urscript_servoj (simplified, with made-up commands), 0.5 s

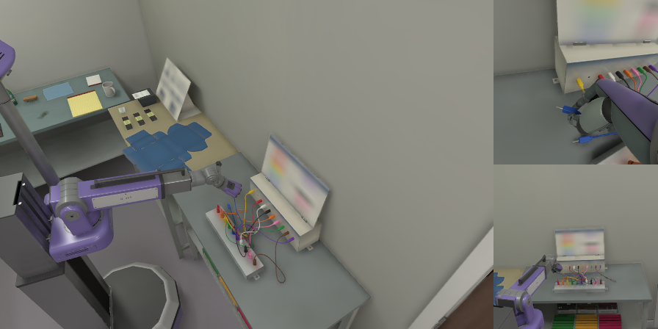R joints -2 80 99 3 -47 40, 733 71 85, 4 43 -90, 86 -47 -18, 0, tips 16 43 121, 15 66 123, 6 35 79, -8 28 66, -17 30 57. Torso joints 697. Base. Camera 467 -1046 1392, 21 68 -70, 95 -32 -3
servoj([-0.0423, 1.4034, 0.099, 0.0532, -0.8117, 0.6904])
rq_move(255)
set_thumb([0.016, 0.043, 0.121])
set_index([0.015, 0.066, 0.123])
set_middle([0.006, 0.035, 0.079])
set_ring([-0.008, 0.028, 0.066])
set_little([-0.017, 0.030, 0.057])
set_torso([0.697])
set_base([0.000, 0.000, 0.0000])

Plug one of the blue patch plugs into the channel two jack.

servoj([-0.0548, 1.4537, 0.121, -0.2567, -1.0123, 1.5752])
set_thumb([0.018, 0.066, 0.109])
set_index([0.020, 0.041, 0.115])
set_middle([0.006, 0.034, 0.072])
set_ring([-0.008, 0.029, 0.063])
set_little([-0.016, 0.031, 0.058])
set_base([0.000, 0.000, -0.0001])
